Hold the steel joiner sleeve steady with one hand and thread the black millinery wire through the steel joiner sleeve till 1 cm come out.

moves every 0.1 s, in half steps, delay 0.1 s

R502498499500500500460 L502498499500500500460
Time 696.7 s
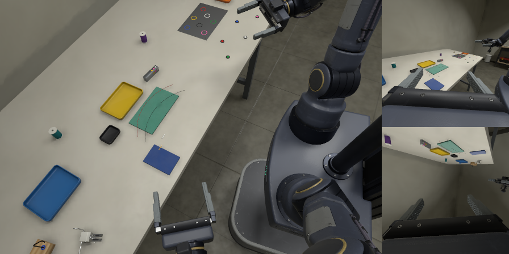C560 R534643431408507462539517409110e605576409 L481653293481507598598501519110e536584244

R496502495504498500460 L500504506496502502460
R485508491511494500460 L498510516490504502460
R473514488519488499500 L493518529482508503500
R464518482526484495460 L488526540474510505500
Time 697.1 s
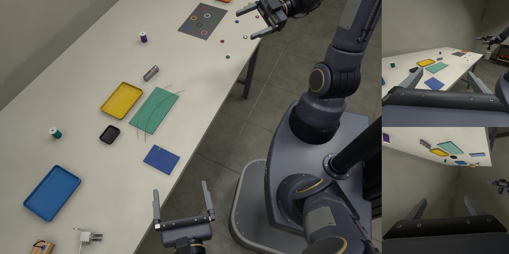C560 R531644430409509460541522412087e605577409 L480655296483512598599503517105e535584245

R459520480531482496460 L488530544472510505460
R458522479533482495460 L487530542470510506460
R457522479533480495463 L488530544470512506460
R457522479533482495500 L488530544470512506460
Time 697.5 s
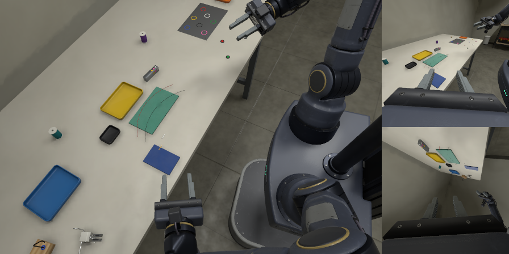C560 R522648425415522451553539425030e603577411 L477661305490531594599510508048e534583247

R457522481531482496500 L488532544470512506474
R459522480532482498500 L487530542470512506500
R457522481532482498500 L487530542470512506500
R459520480531482496500 L487530542470510506500
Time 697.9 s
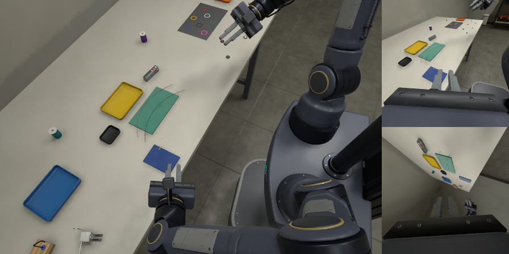C560 R513653421423536447564552443014e601579414 L474668314497550586599514496014e531583251

R460520482533482495500 L487530540470510506500
R460522482533480495500 L487528540470512506500
R458522483533480495500 L487528540470512506500
R458522483531482496500 L487530540470512506500
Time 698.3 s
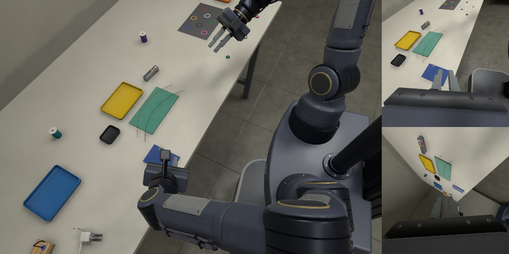C560 R504658418432551446572560466014e597580417 L471674323501568574597516484014e526584256

R458522483531482496500 L487528540470512506500
R458522483531482496500 L484528539470510506500
R456522484533482497500 L485528541470510506500
R458520483533482497500 L486528539470512506500
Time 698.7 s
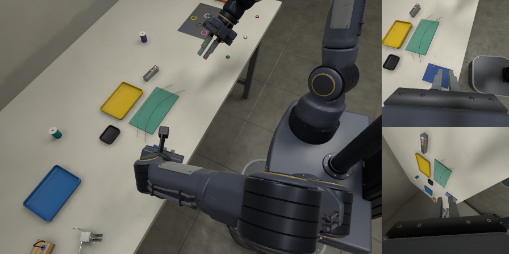C560 R495663414441564451577563490014e591582420 L468681332503582557595515473014e520585266

R456520484533482495500 L486526539470512506500
R459520485531482496500 L486526539470512506500
R457520486532482498500 L487526540470512506500
R460520487532482498500 L486526539472512505500
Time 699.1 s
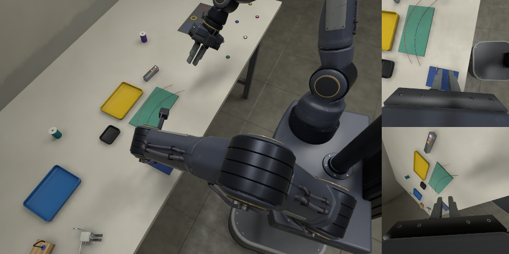C560 R485668411449576460578560515014e583583421 L464687340504592538592512462014e515586280

R456520484533482495500 L483526537472512505500
R457520486533482495500 L483526537470510506500
R457518486532480498500 L486524539471510508500
R458518487532480498500 L486524539471512508500
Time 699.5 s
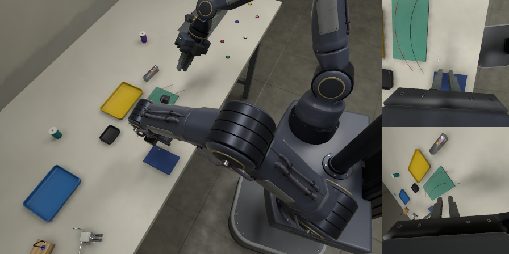C560 R476672408456586472576552539014e572585418 L461692348503598517588506453014e512591297

R462516488527484497500 L485522532474510506500
R471512488521488498500 L489516524480508504500
R486504493513494499500 L495506513490504502500
R496500495 L500502504496502502500
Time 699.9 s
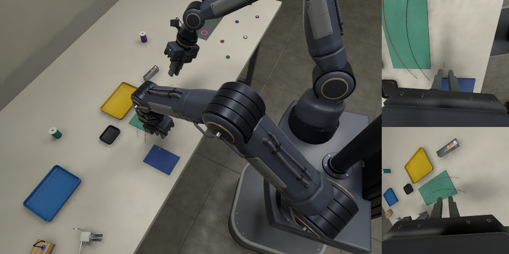C560 R468676406461590482572542555014e562587414 L458696355500600501584500446014e511597312

hold
hold
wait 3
R504496498 L503498497
hold
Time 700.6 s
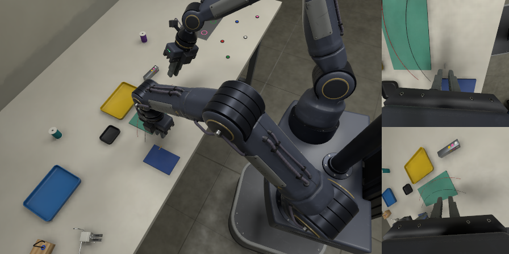C560 R468676406461590484572541556014e561587413 L458697355500600500584500446014e511598313

hold
R501498497
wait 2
L502502499
L500508500500498500500
L499516498500494500500
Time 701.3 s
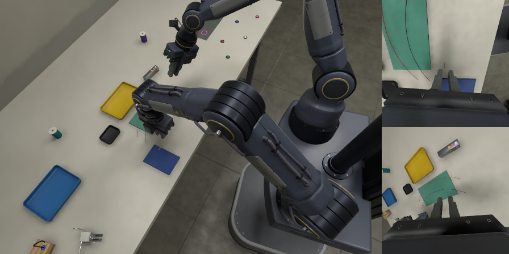C560 R468676406461590484572541556014e561586413 L458697355500600500584500446014e511598313

L497522499500492500500
L497526499500492500500
L500526500
L502522499
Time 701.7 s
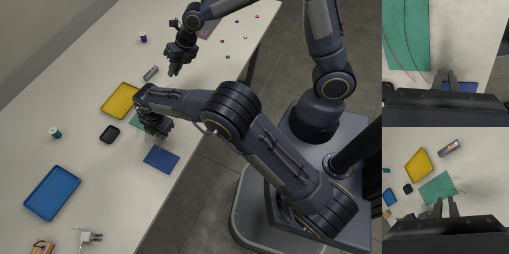C560 R468676406461590484572541556014e561586413 L457701355500600500587500450014e510600315

L502516499
L502510499
hold
hold
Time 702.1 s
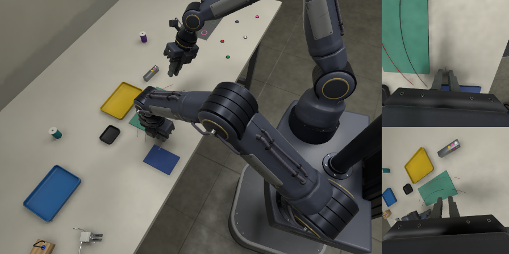C560 R468675406461590484572541556014e561586413 L457705355500600500587500450015e509602315

L502504499
L502502499500500500497
L502502499500500500496
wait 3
L502502499500500500497
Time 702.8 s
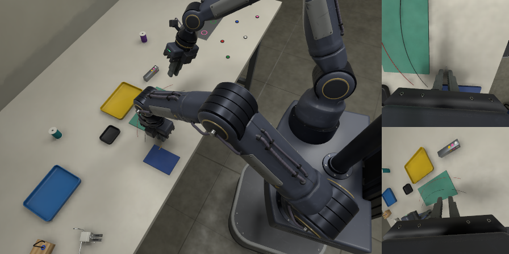C560 R468676406461590484572541556014e561586413 L457705355500600500587500450011e509602315

hold
L503502497500500500497
hold
hold
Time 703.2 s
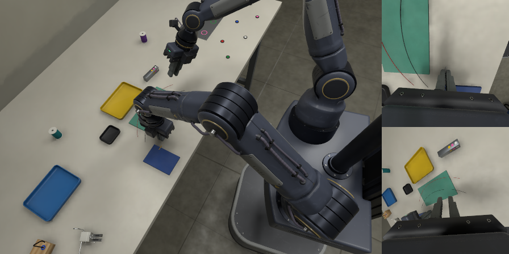C560 R468676406461590484572541556014e561586413 L457705355500600500587500450002e509602315

hold
hold
R501502497502496499500 L504490498502494495508
R501504497504490498500 L504478498505488487500
R501506497506486498500 L499464498509480481500
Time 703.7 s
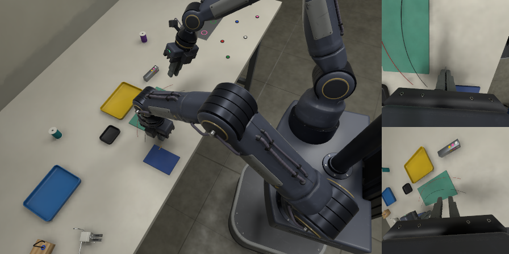C560 R468676406461591483571541558014e561587413 L457703355502600501588499453002e509602315

R503506497506484498500 L501458497510476478500
R503508497505482496500 L504462500512474477500
R502508499505480496500 L505470502511474476500
R502510499506480498500 L508476503511474476500
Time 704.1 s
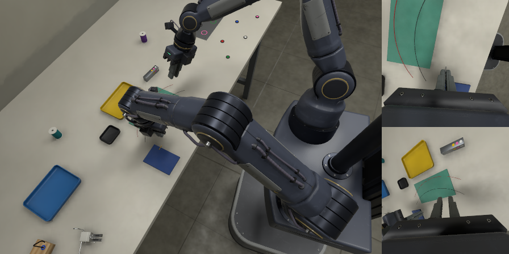C560 R468678406466592482564537567014e559588414 L458696355517598511594487468002e506602310

R501508497506482498500 L510480504511474476500
R503508497507482497500 L513480505511474476500
R501508497507482497500 L516480506511474476500
R501508497506482498500 L518482507511474476500
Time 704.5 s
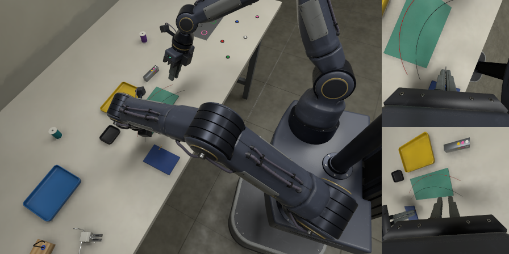C560 R469680406470594482555532577014e557590415 L460692356531592523595472484002e502604306

R502508499506482498500 L519484509511472476500
R502508499506480498500 L522484510513472475500
R501508497506480498500 L524484511514474477500
R502508499506482498500 L527486512512474477500
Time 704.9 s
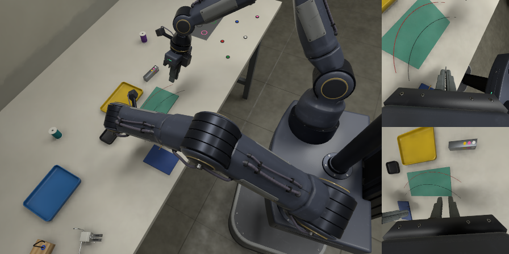C560 R468682406474595482546529584014e555592416 L463689358539585535591458498002e500605301

R504508498507482497500 L528488514511474476500
R502508499507480497500 L525490513511474476500
R501508497506480498500 L523490512511474476500
R502508499505482496500 L523490512511474476500
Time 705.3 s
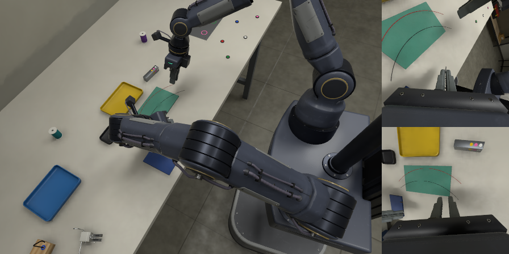C560 R468684405479596483532523592014e553593416 L468687362545572552580441512002e500604296

R502508499505482496500 L522492510511474476500
R501510497506482498500 L520492511513474475500
R502508499506482498500 L520490511513474475500
R502508499507480497500 L518490512512472477500
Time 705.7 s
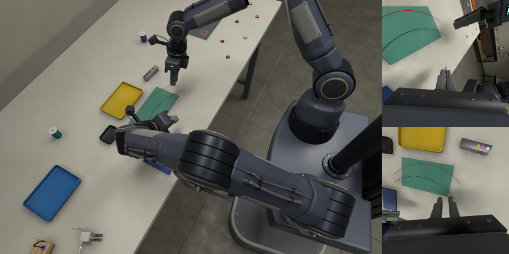C560 R468686405483597484522520596014e550595416 L472685364546561565567428519002e499604292

R502508499507480497500 L518490512512472477500
R502508499506482498500 L517490510511474476500
R502508499506482498500 L517490510511474476500
R502508499506482498500 L517490510511474476500
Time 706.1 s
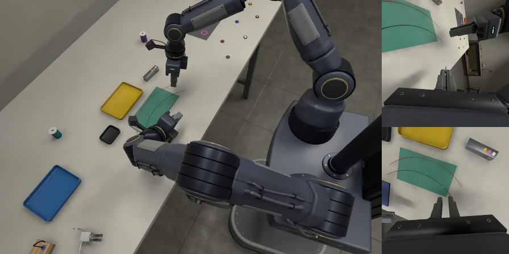C560 R469688405487598486507515599014e548597416 L476683367541545579547415524002e498603286

R501508497506480498500 L517492510511474476500
R502508499506480498500e489514505 L517492510512474477500
R502508499507482497500 L517490510512474477500
R503508501507482497500 L517490508511474476500
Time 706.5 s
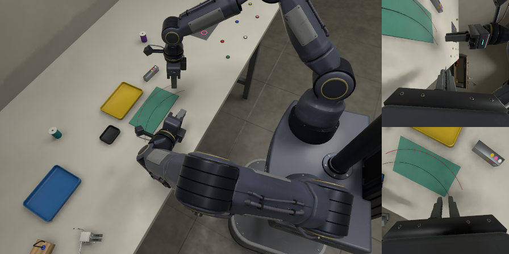C560 R469690405491599489493511599014e546599416 L479682369531532590527407524002e498604281

R502508499506482498500 L516490508511474476500
R502508499506482498500 L515492509511474476500
R500508500506482498500 L515492509512474477500e489516474
R500508500506480498500 L515492509514474477500
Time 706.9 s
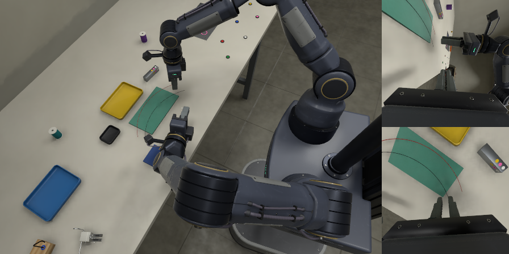C560 R469692405494600492481506598014e544601415 L482680371518519596505402519002e497605277

R502508499506480498500 L514492507511474476500
R502506499507482497500 L515492509511474476500
R502506499507482497500 L516492508512474477500
R500508500506482498500 L516494506511472476500
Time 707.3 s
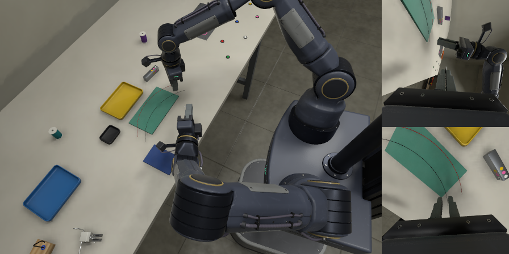C560 R468694405497600496467503595014e541602415 L485679373501509600485402509002e495608272

R501510502506482498500 L513492505511474476500
R503506501506486498500 L510494504509480481500
R503504501504490498500 L508496503506486489500
L505498502504492494500
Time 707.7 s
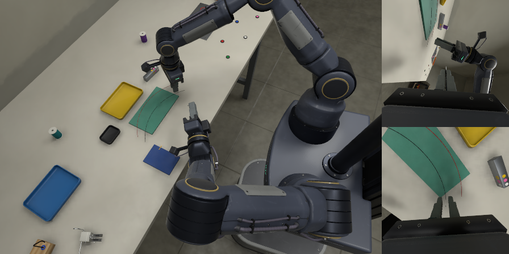C560 R468696406499600500457500590014e540604414 L487678374486503599470405499002e493611272

R502500499500498500500
hold
hold
L502498499
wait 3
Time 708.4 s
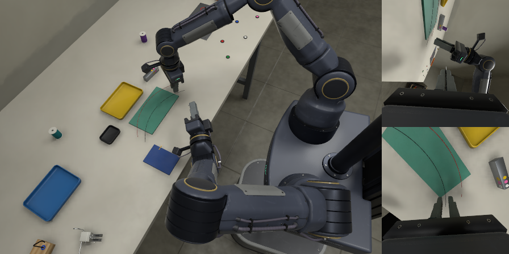C560 R468696406500600500455500589014e539604414 L487678375483502599468405497002e493612272

hold
hold
L503498501
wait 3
R502504499
R500510500500498500500
R500516500
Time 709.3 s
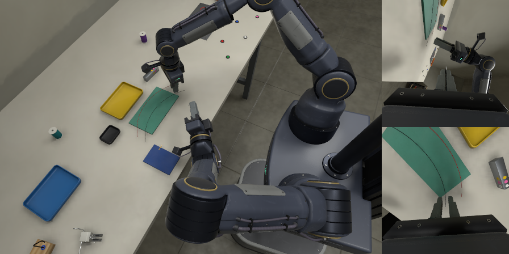C560 R468696406500600500455500589014e539604414 L487677375484502599468405497002e493612272

R502520499500498500500
R503522501500498500500
R503522501
R502518499
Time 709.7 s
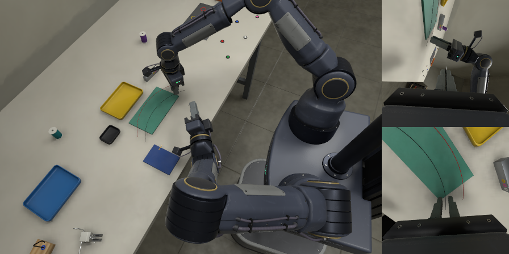C560 R468700406500600500454500589014e538606414 L487677375484502599468405497002e493612272

R501512497
hold
hold
hold
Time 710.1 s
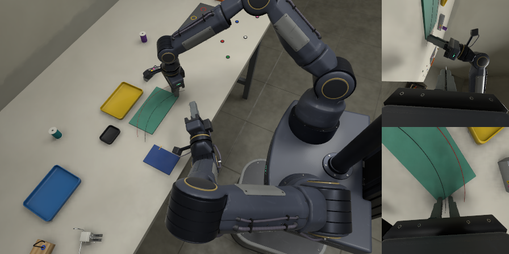C560 R468703406500600500454500589014e537607414 L487677375484502599468405497002e493612272

R502500499500500500497
hold
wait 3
R502500499500500500497
hold
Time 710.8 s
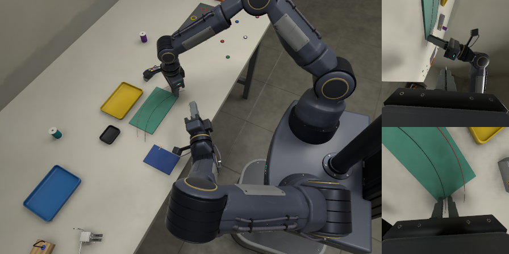C560 R468703406500600500454500589007e537607414 L487677375484502599468405497002e493612272

R502500499500500500497
hold
hold
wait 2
R502486499501500497500 L512498512
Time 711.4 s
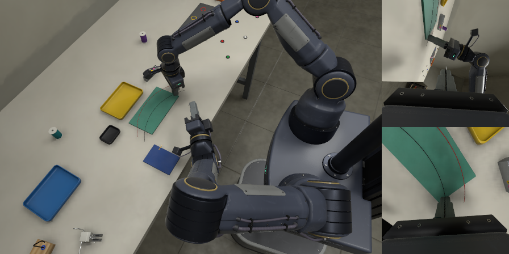C560 R468703406500600500454500589001e537607414 L487677375484502599468405497002e493612272

R502468499502502495500 L520498526
R510448498506504489500 L531496543
R523438499508506483500 L538494554
R540442496509508479500 L541494556
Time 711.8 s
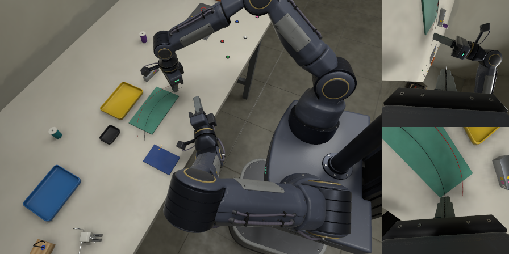C560 R469696406506600503455500589001e537605412 L492677382484502599468405497002e492613277

R555450496510510476500 L540494559
R566458492511510476500 L540494559
R569464493513510475500 L542494558
R556472494510508478500 L542494558
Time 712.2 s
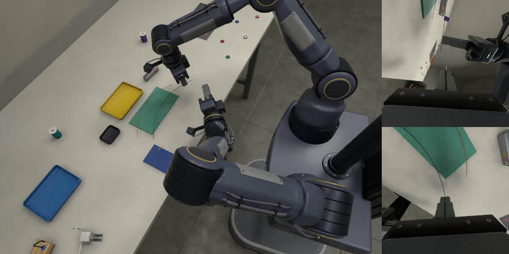C560 R481686405522597509461500592001e540600408 L500676394484502599468405497002e491614288

R540480496506506484500 L538496560e512502564
R521490498 L523502555
R510496498 L509506548
R504498498501500497500 L491506525
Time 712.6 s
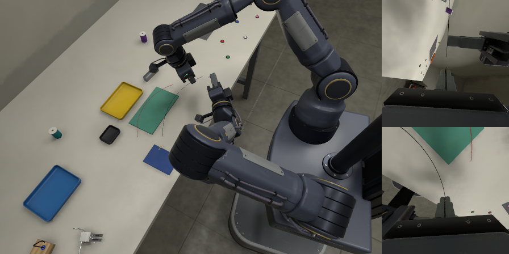C560 R487683404531594512465500594001e541598406 L506676406484502599468405497002e493615301

L481508506
L482504494
hold
hold
